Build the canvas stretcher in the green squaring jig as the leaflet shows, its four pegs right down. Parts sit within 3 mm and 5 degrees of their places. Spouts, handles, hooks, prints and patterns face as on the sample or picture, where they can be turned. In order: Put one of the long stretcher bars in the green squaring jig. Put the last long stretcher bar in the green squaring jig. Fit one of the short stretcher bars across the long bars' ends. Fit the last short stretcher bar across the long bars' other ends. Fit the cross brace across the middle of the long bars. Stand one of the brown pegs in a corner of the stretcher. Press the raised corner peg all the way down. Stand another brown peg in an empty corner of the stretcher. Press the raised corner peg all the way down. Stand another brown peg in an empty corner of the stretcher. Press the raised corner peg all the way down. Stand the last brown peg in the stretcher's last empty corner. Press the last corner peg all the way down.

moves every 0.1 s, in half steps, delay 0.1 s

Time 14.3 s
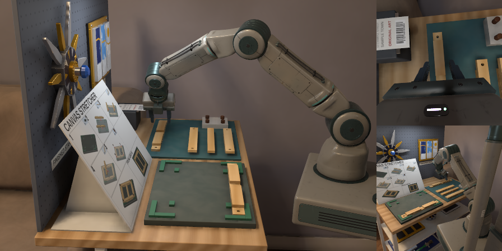C519 R474631639501586552600500497051e546545575

R500510500
R499520498
R499528498
R499530498
R502526499500498500500
R502520499
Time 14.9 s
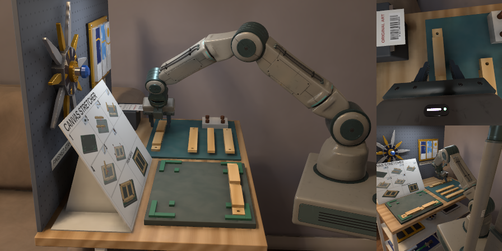C519 R474636639501586552600500497051e545547575

R500512500
R500506500
hold
hold
hold
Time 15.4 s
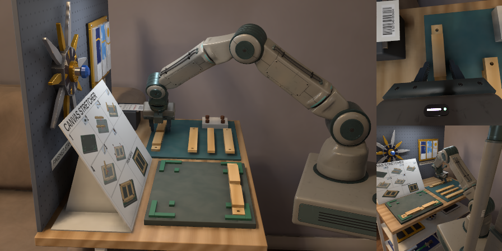C519 R474639639501586552600500498051e544548575

hold
R500500500500500500460
R500500500500500500460
R500500500500500500460
R500500500500500500490
R500500500500500500490
R500500500500500500490
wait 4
R500486500e501496493
R501470497
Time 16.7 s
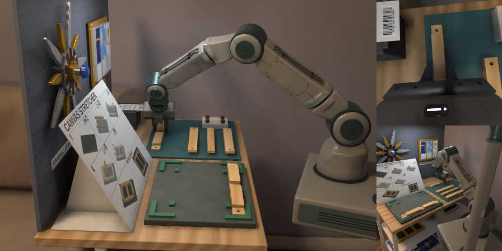C519 R474639639501586552600500498030e544548575

R502444484499500503500
R503428468
R505432437502500504500
R507450410
R510468393501502502500
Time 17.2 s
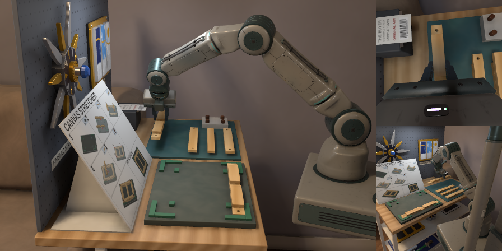C519 R475626632499586552600502498030e550540570

R511480390499502503500
R511490390499500503500
R510496389499500503500
R510500389499500503500
R510500389499500503500e522490445
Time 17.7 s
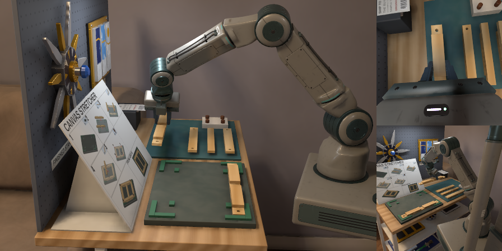C519 R479621602497585552600505498030e558532556

R511500386499500503500e520494446
R511500386502502504500
R510498389
R510500389499500503500
R510504389
